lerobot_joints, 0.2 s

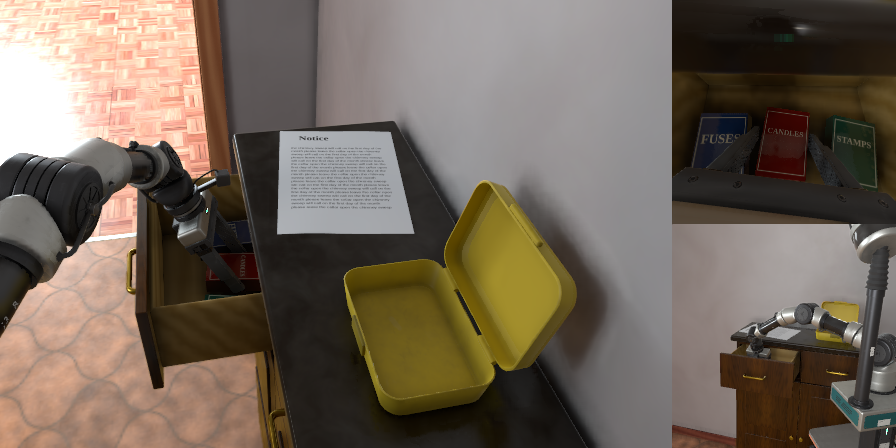R joints -35 71 6 53 141 -56 99, 639 323 26, 34 -30 -89, -65 -76 0, 90. Torso joints 291. Camera 130 -417 883, 56 53 -64, 71 -70 4
{"j1.pos": -35.1, "j2.pos": 71.2, "j3.pos": 5.7, "j4.pos": 52.9, "j5.pos": 140.9, "j6.pos": -56.4, "j7.pos": 99.4, "grip.pos": 70, "t1.pos": 291.3}

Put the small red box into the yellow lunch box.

{"j1.pos": -35.1, "j2.pos": 71.4, "j3.pos": 5.7, "j4.pos": 53.0, "j5.pos": 140.8, "j6.pos": -56.0, "j7.pos": 99.6, "grip.pos": 70, "t1.pos": 291.4}
